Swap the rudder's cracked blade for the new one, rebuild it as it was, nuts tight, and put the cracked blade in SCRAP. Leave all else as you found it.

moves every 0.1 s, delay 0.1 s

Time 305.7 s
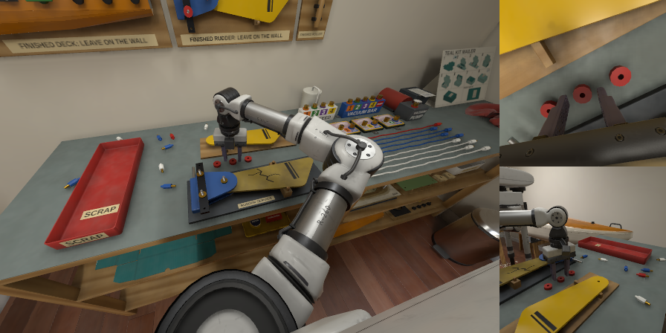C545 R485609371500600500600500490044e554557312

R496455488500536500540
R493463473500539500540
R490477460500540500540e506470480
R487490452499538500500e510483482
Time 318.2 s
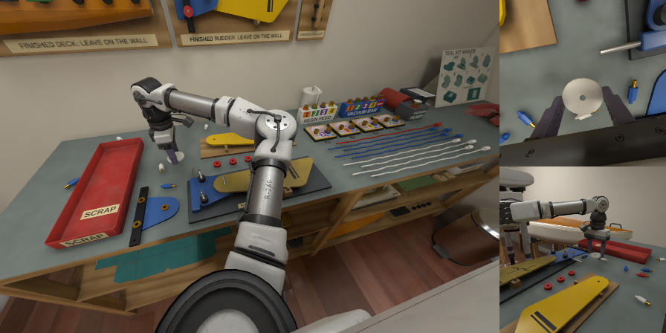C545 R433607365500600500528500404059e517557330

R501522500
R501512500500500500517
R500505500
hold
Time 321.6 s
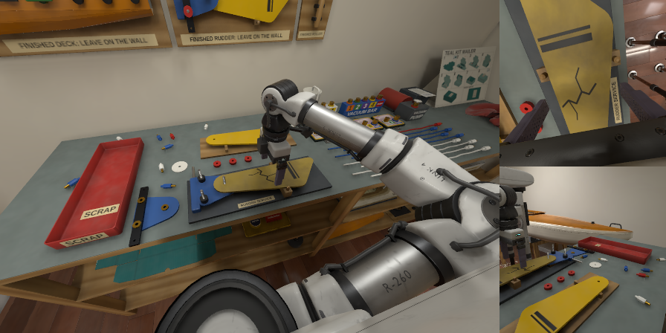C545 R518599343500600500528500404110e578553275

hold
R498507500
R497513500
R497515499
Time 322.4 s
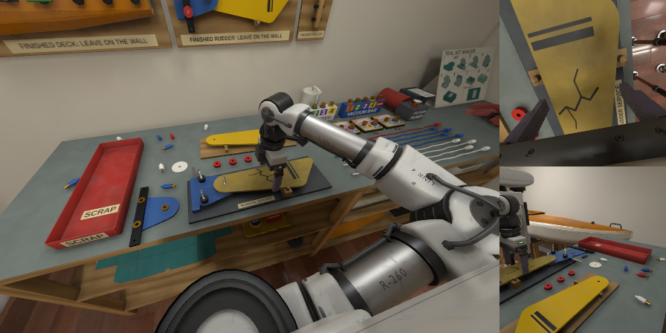C545 R517607343500600500528500404110e579557277

hold
hold
R500500500500500500460
R500500500500500500460
R500500500500500500460
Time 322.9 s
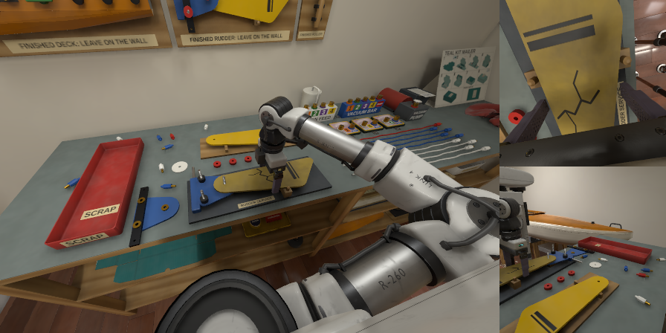C545 R517608343500600500528500404109e579558277

hold
R500500500500500500490
R500500500500500500490
R500500500500500500490
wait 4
R500498500
R500494500
R500485500
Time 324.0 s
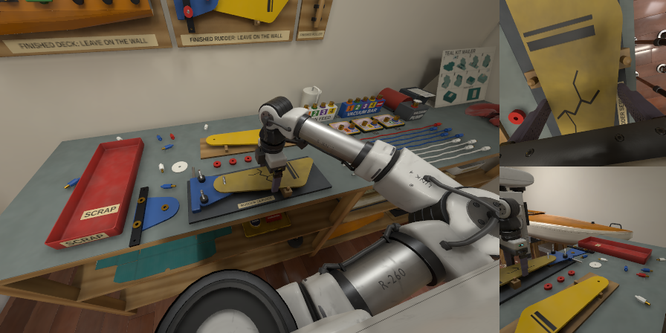C545 R517608343500600500528500404101e579558277

R500476500
R500471500
R500473500
R500483500
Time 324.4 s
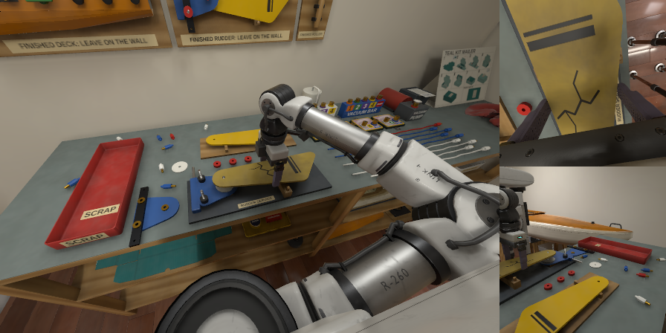C545 R517599343500600500528500404101e578554276

hold
hold
hold
hold
R489490500500506500500
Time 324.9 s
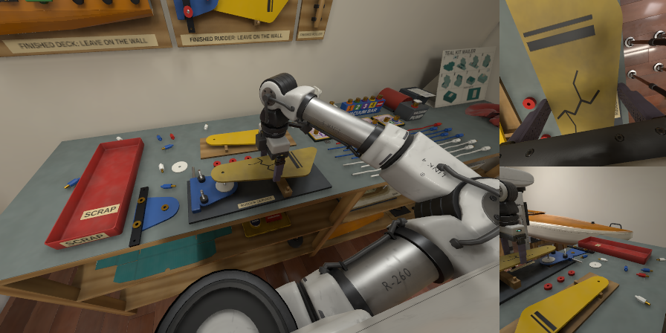C545 R517595343500600500528500404101e577552276

R477482500500512500500
R462484501500516500500
R452493502500517500500
R446498502500517500500
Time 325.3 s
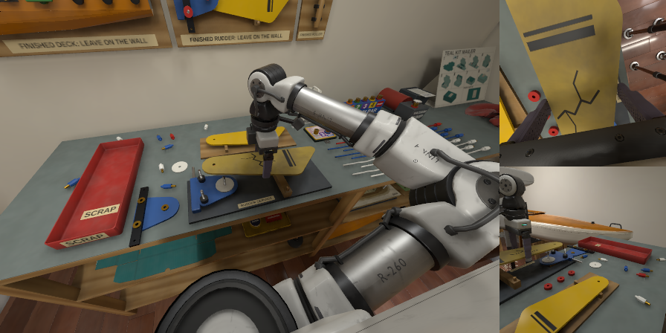C545 R508590343500600500513500401101e573546281

R445499502501516500500e474494536
R446499501501516501500e473501538
R446499502500517501500e470505540
R446499502500517501500e466500537
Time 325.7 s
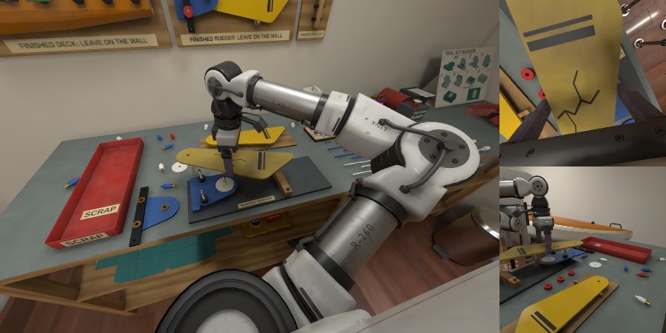C545 R486590344500600500489500401101e562542296

R445499501500516500500e462502537
R446499501500516500500e460503535
R446500501500517500500e458499530
R445499502501517501500e456500527
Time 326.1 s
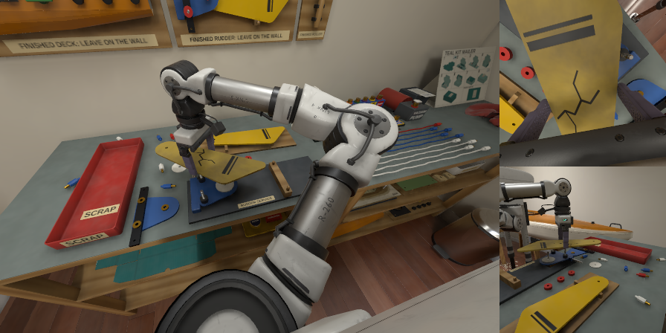C545 R463590344500600499465500406101e547543312

R445498502501517501500e454504526
R446499501500516500500e452501522
R446500501500516500500
R446499501500517500500
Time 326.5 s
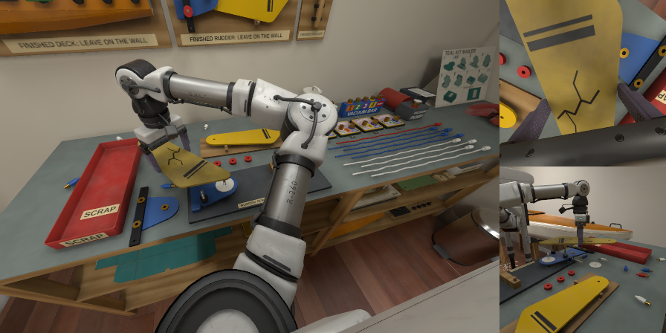C545 R440590345500600500443500418101e527543322

R446498502500517501500e449502513
R446499502501516501500e448510513
R446500502501516500500e447508508
R445500501500517500500
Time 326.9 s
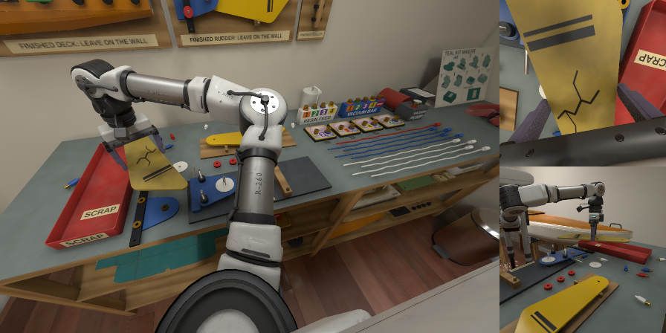C545 R417590346500600500425500434101e505544328

R446498501500517500500
R446499502501516501500
R447501502501516501500
R452512502500516500500
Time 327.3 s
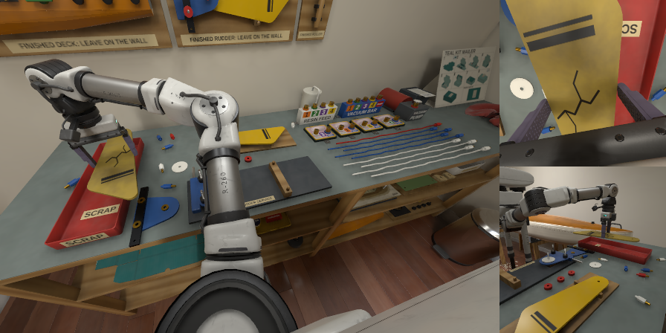C545 R394590346500600500411500455101e482544328

R461525502500514500500
R477532502500509500500
R492531501501504501500
R500519501
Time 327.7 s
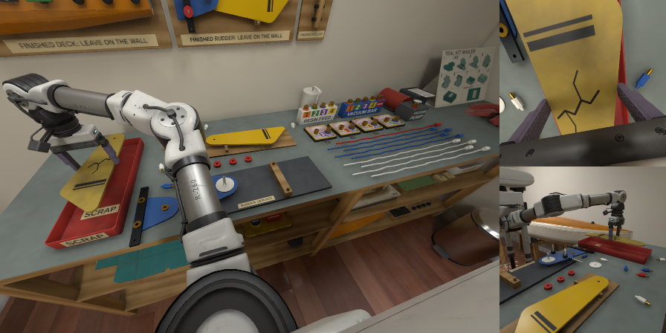C545 R377600347500600500404500473101e466551325

R501507501500500500500
hold
hold
R501506501
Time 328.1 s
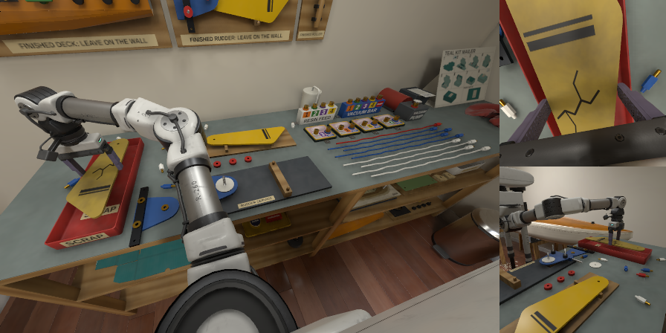C545 R377604347500600500404500474101e466552326

R501512503
R500518503
R500519501
R500519499
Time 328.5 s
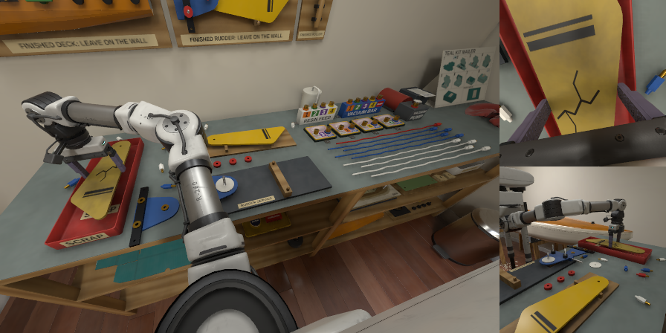C545 R377608348500600500404500474101e466554327

R500517500
R500513500
R500508500500500500510
R500503500500500500506
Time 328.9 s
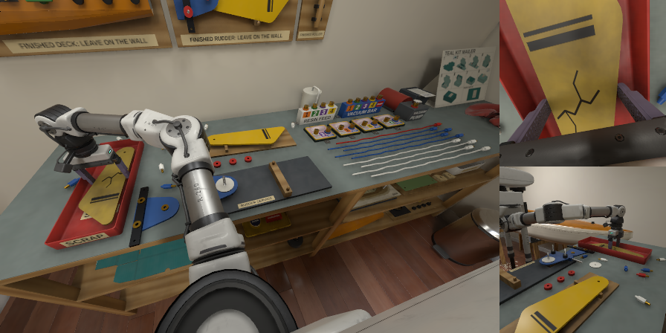C545 R378616348500600500404500474101e466557328

hold
hold
hold
hold
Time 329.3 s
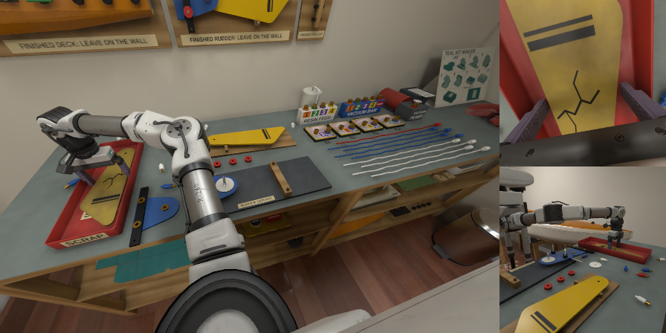C545 R377617348500600500404500474108e466558328

hold
hold
R500488499
R500477499
R500471500
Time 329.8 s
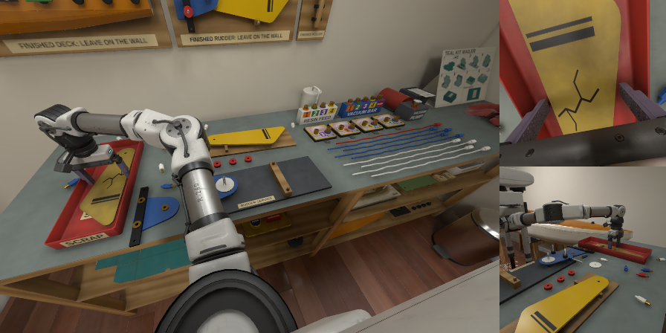C545 R377612348500600500404500474107e466556327

R501472501500499500503
R503468501500495500500
R507465503500490500500
R520467510500485500500
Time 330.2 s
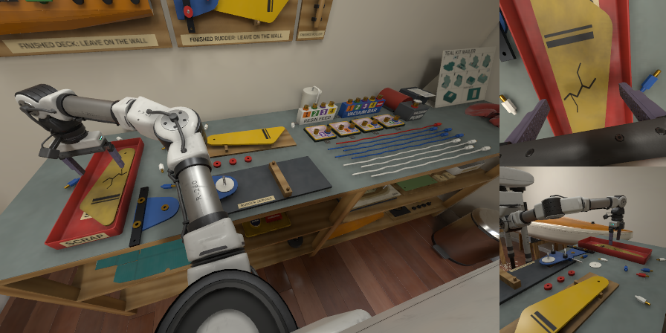C545 R379599348500600500406500467110e466550326

R534474516500482500500
R545485521500482500500
R549495522500483500500
R550500523499484500500
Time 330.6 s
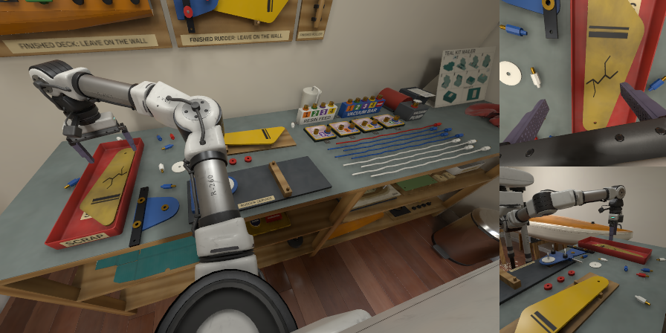C545 R393592355500600500415500447110e477547328

R550500523499485500500
R550500523500485499500
R550501523500485499500
R550501523500485500500
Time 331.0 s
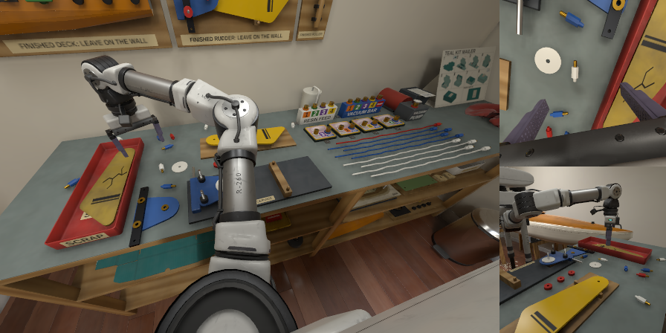C545 R414592365500600500430500429110e495547330

R550500523500485500500
R550500523500484500500
R550500523500485500500
R550501523500485500500
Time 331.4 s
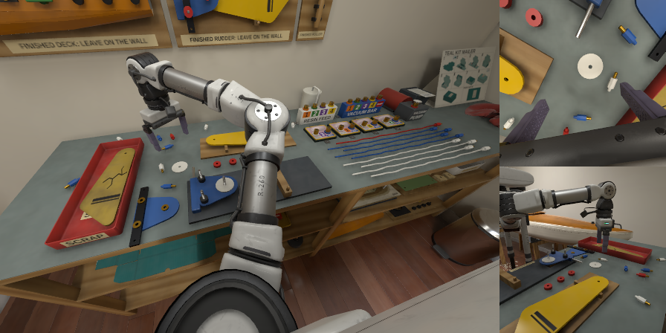C545 R435592374499600500447500415110e511549329

R550500523500485499500
R550500523500485499500
R550500523500485500500
R550500523500484500500
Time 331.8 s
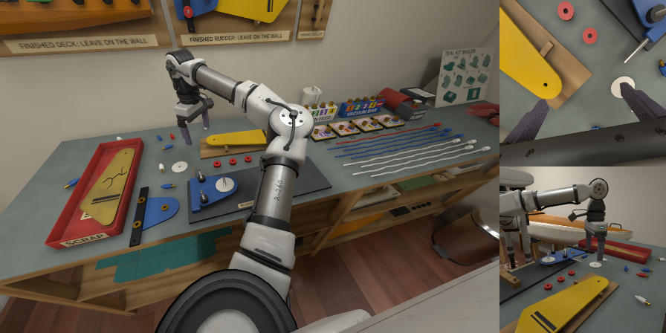C545 R459592385500600500470500405110e526551326

R550500523500484500500
R549500523500485500500
R550500523501485500500
R550500523501484500500
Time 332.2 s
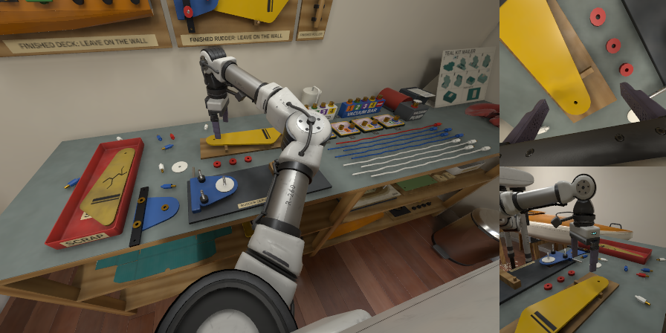C545 R477592394499600499489499401110e531553324

R550501523500484499500
R548507522500485499500
R544514520500485500500
R531522514500489500500
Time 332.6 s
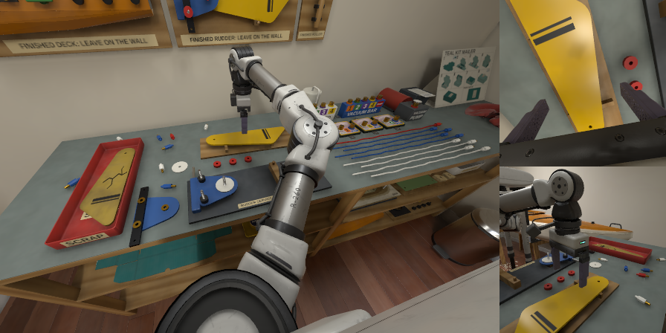C545 R497594403500600500511500401110e535554323

R515526507500493500500
R503519502
R500508500501499499500
hold
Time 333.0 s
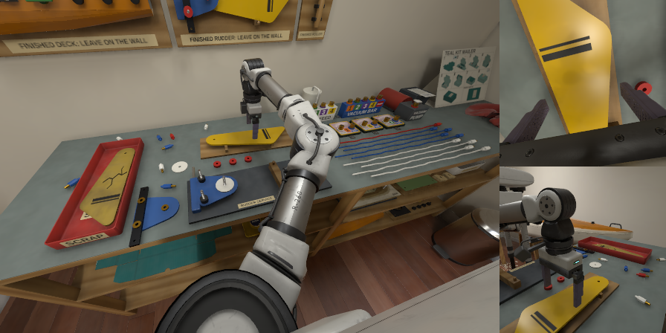C545 R503602406500600500521500402110e538559323

hold
R499507501
R498513501
R498517501
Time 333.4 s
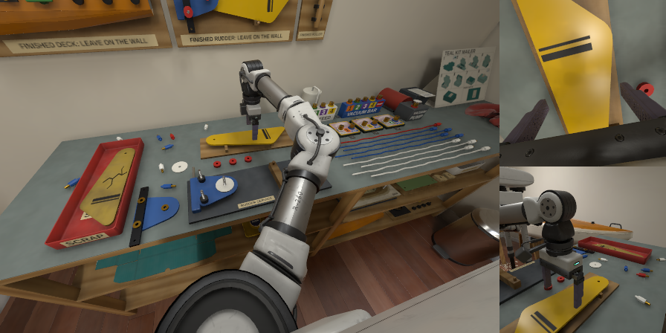C545 R503604406500600500521500402110e538560323

R498515500500499500500
R499512500
R499509500
R500508500
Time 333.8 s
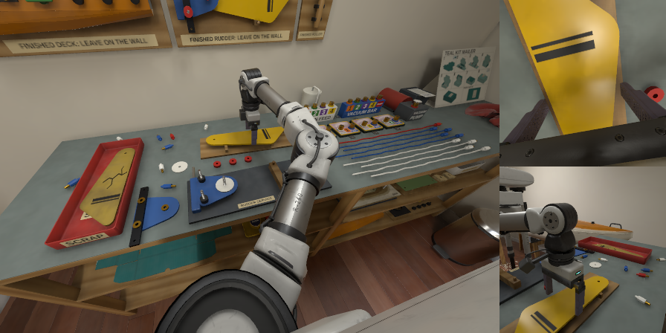C545 R503610406500600500521500402110e539563323

R500507500
R500505500
hold
hold
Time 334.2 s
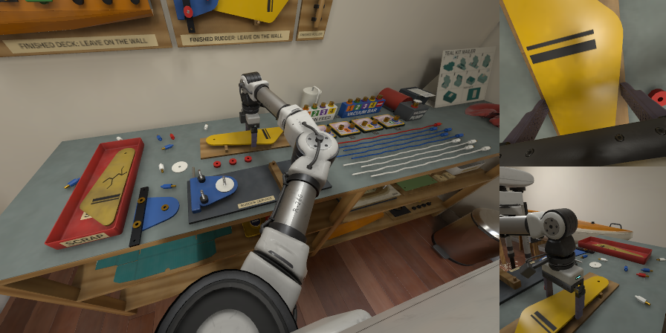C545 R502612406500600500521500402110e539564323

R500499500500500500460
R500499500500500500460
R500500500500500500460
R500500500
hold
R500500500500500500490
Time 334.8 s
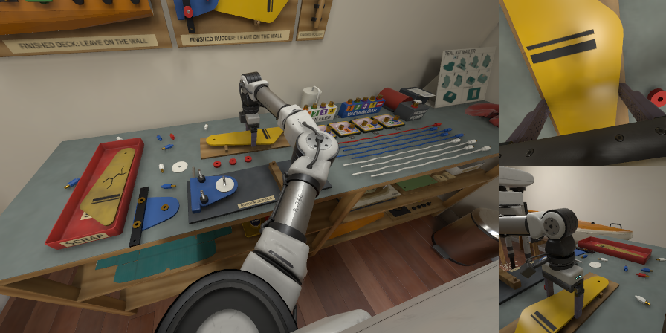C545 R502612406500600500521500402104e539564323

R500500500500500500490
R500500500500500500490
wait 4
R500496500
R500490500
R500478500
R500468498
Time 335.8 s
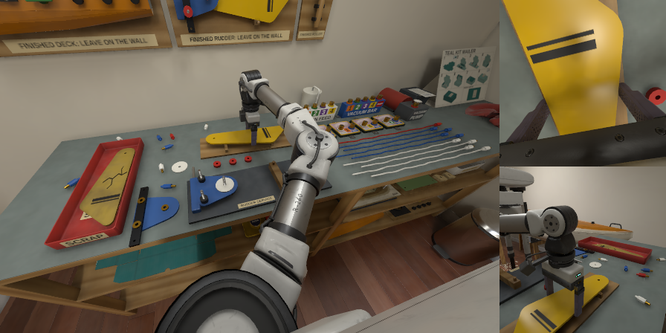C545 R503608406500600500521500402104e538562323

R503460490500499500500
R506459478500498500500
R511470465
R513485456
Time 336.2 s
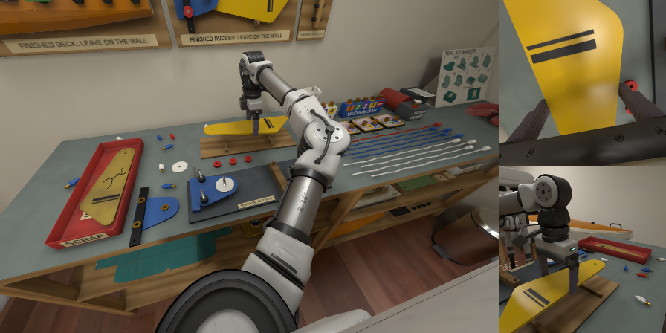C545 R505593398500600501523500403104e544554318

R515495451499499500500
R515498449499498501500e539491463
R515499449e536489460
R515500449499499500500
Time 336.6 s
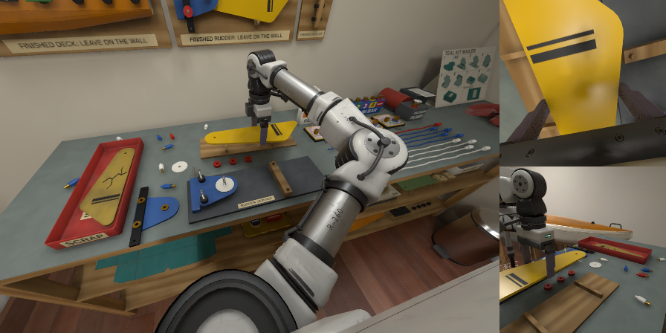C545 R510592380500600501525500403104e557552307

R514501449499499500500
R514500449
R515500449500499501500
R514502451
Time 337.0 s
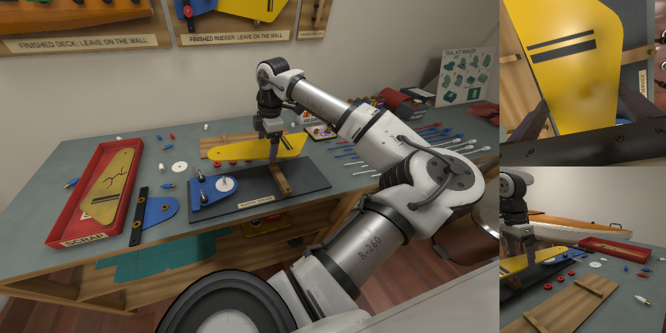C545 R516592358500600500526500403104e570550290

R511507461499499500500
R507511472499499500500
R504509486
hold
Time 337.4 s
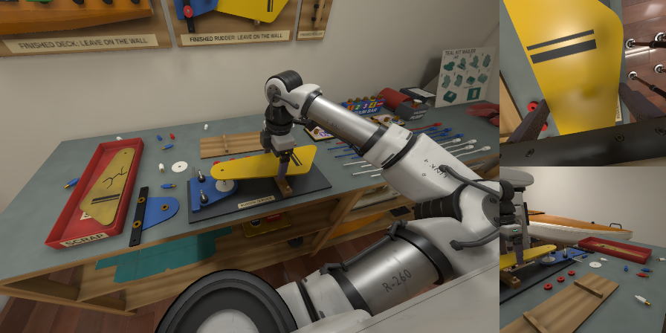C545 R520595343500600500528500404104e578553275

hold
hold
R500502499
R500505499
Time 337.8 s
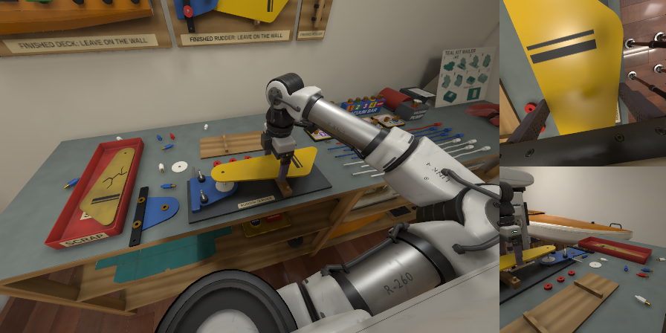C545 R521595343500600500528500404104e578553275

R500509500
R500511500
R500513500
R500514500
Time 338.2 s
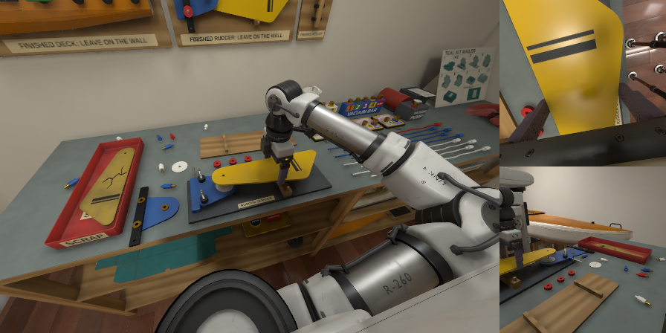C545 R521599343500600500528500404104e579555275

R500517500
R500518500
R500514500
R499507500
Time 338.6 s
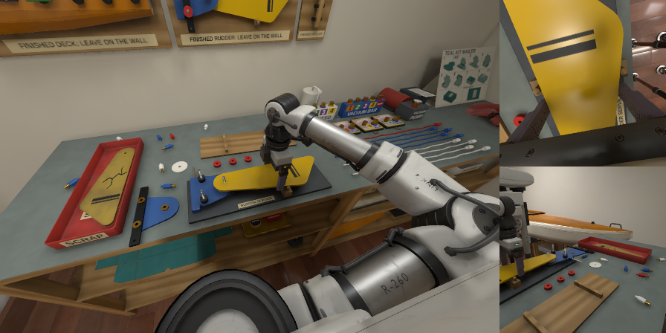C545 R521607343500600500528500404104e579559275

R500502500
hold
hold
hold
R500500500500500500510
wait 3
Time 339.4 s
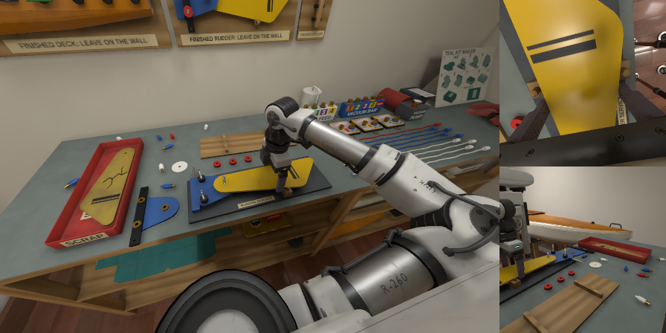C545 R520608343500600500528500404104e580560275

hold
hold
R500496500
R500489500
R498479500500500500470
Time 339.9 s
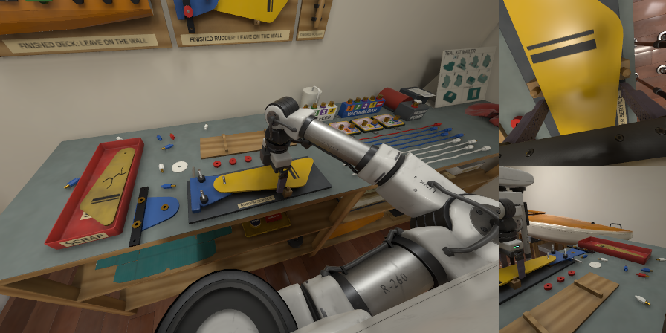C545 R521607343500600500528500404110e579559275

R496470501
R486468503
R472472507
R459480510
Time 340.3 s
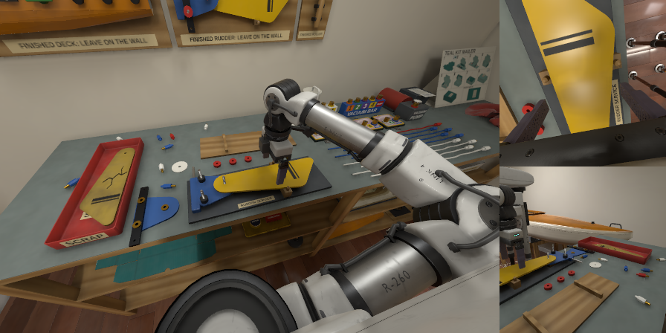C545 R518597344500600500527500404108e577554277

R452491512
R449498513
R449500513
R449500513
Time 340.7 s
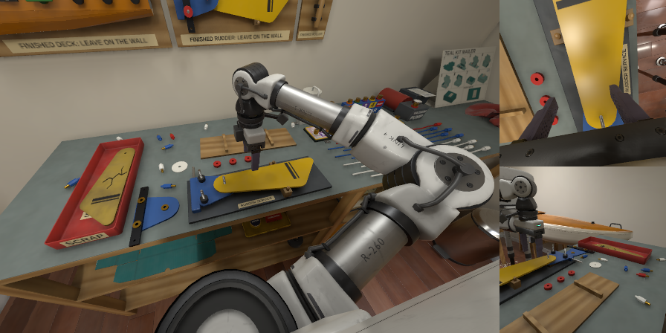C545 R499592349500600500527500404080e568548291

R450500513
R450500513
R449500513
R449500512
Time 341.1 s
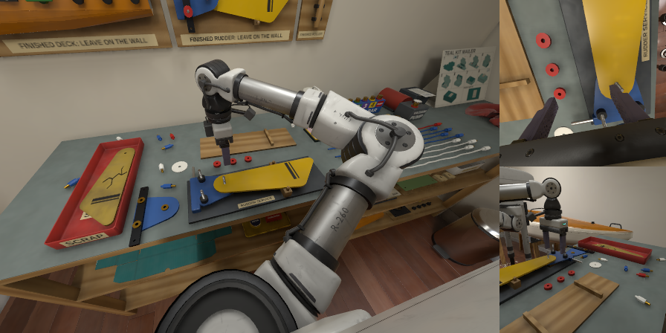C545 R478591354500600500527499404080e554545306

R449500512
R449500513
R449500513
R450503513
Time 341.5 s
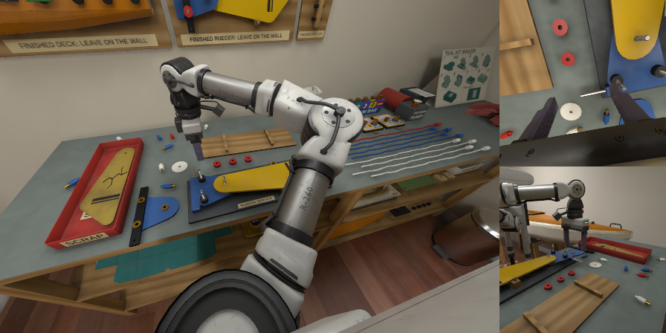C545 R454591360500600499527499404080e532543321

R452508512
R460520510
R472535507
R485542505
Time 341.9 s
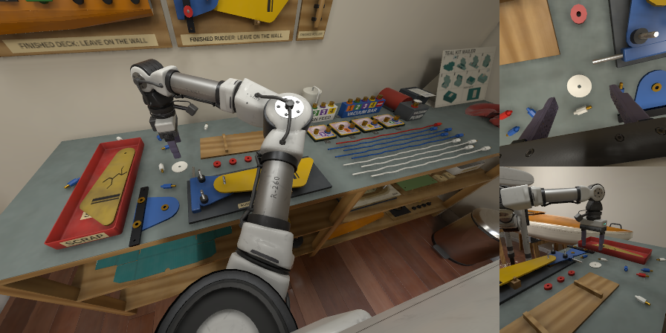C545 R437595364501600499527499404080e519545326

R494539502
R499526500
R500512500
hold
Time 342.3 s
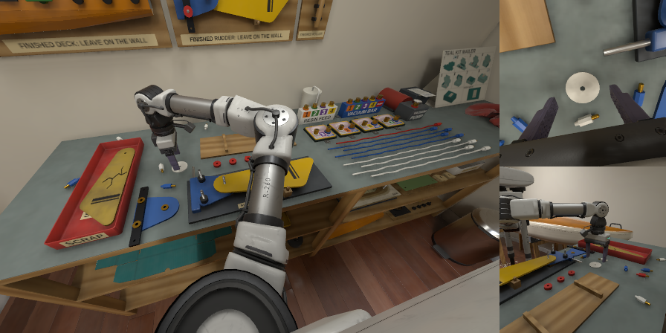C545 R433610365500600500527500404080e516552329

hold
hold
R500508500
R500515500
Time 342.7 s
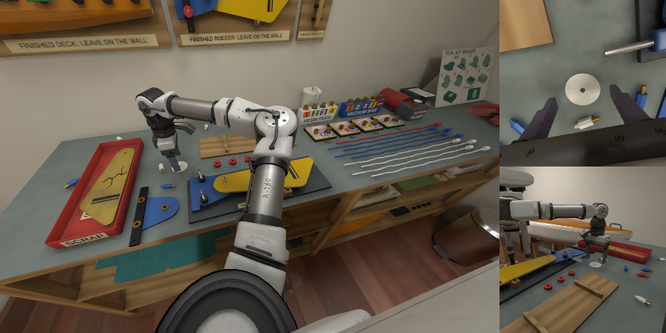C545 R433611366500600500528500404080e517553329

R500516500
R500511500
R500507500
R500503500
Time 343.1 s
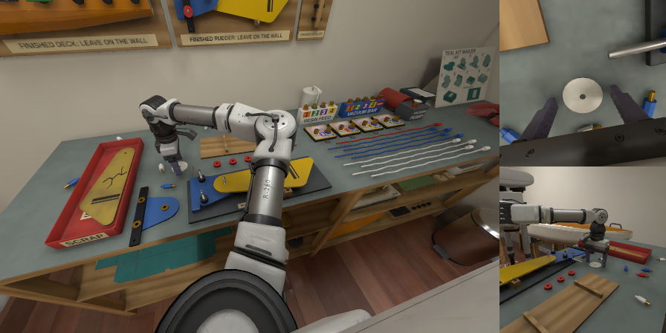C545 R433617366500600500527500404080e517556330

hold
R500499500500500500460
R500499500500500500460
R500500500500500500460
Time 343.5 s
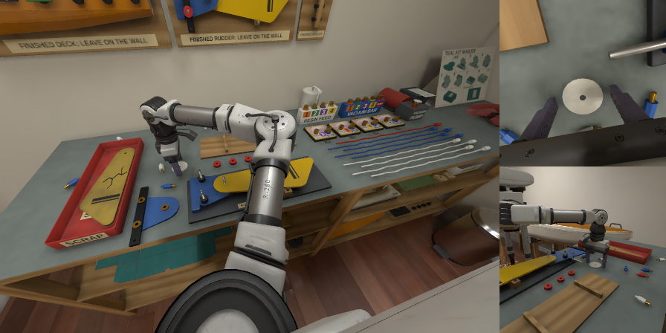C545 R433617366500600500527500404080e517556330

hold
R500500500500500500460
R500500500500500500460
R500500500500500500490
